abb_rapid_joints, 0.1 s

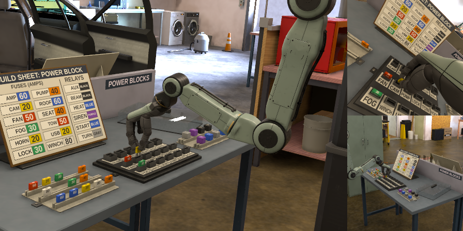R joints -12 3 111 -6 -77 10, 580 105 74, 0 0 -100, 100 3 0, 2, tips 19 43 148, 31 64 150, 7 65 150, -13 52 68. Torso joints 780. Base. Camera -454 1342 613, 57 -78 -25, -80 -60 8
MoveAbsJ [-12.1,2.9,110.7,-6.3,-77.0,9.6], vmax, fine, tool0;
g_MoveTo 2.4;
Set_thumb [19.2,43.3,148.2];
Set_index [30.8,64.5,150.2];
Set_middle [7.4,65.2,149.7];
Set_ring [-13.4,52.0,67.6];
Set_torso [779.8];
Set_base [0.0,0.0,0.0];

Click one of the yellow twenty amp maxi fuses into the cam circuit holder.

MoveAbsJ [-12.5,3.0,110.0,-7.2,-76.6,11.0], vmax, fine, tool0;
g_MoveTo 0.0;
Set_thumb [23.6,73.7,134.4];
Set_index [26.9,47.8,143.0];
Set_middle [6.3,50.7,142.4];
Set_ring [-13.4,52.1,67.7];
